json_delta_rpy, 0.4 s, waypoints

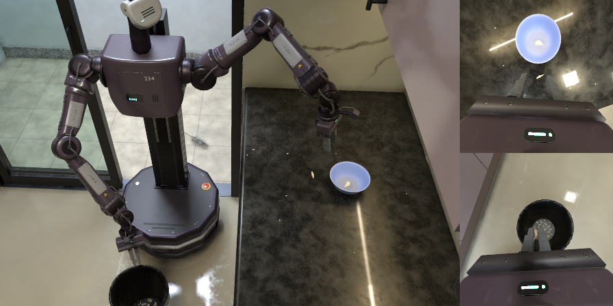R 502 -43 469, 46 21 -86, 38 -92 -2, 9. L 311 689 1018, 10 19 -98, 88 -47 0, 40. Camera 1419 399 2140, -68 -4 -73, -6 100 0

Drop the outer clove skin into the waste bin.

{"right": {"position": {"x": 3.0, "y": -19.9, "z": -41.3}, "rotation": {"roll": -1.4, "pitch": 0.8, "yaw": -2.1}, "grip": 0.07}, "left": {"position": {"x": -0.4, "y": 0.1, "z": 0.1}}}
